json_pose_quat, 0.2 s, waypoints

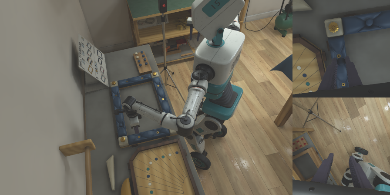R 332 -307 178, 0 0 -100, -98 -19 -1, 44. L 281 573 111, 0 0 -100, 72 -70 0, 22. Base. Camera -253 1059 1242, 42 -49 -76, -83 -55 -10
{"right": {"position": [0.332, -0.307, 0.178], "rotation": [0.003, -0.771, 0.636, -0.001], "gripper": 0.044}, "left": {"position": [0.281, 0.573, 0.111], "rotation": [0.000, -0.921, -0.389, 0.000], "gripper": 0.022}, "base": [0.000, 0.000, 0.000]}

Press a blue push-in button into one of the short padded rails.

{"left": {"position": [0.275, 0.576, 0.099], "rotation": [-0.001, -0.921, -0.389, 0.000], "gripper": 0.000}}
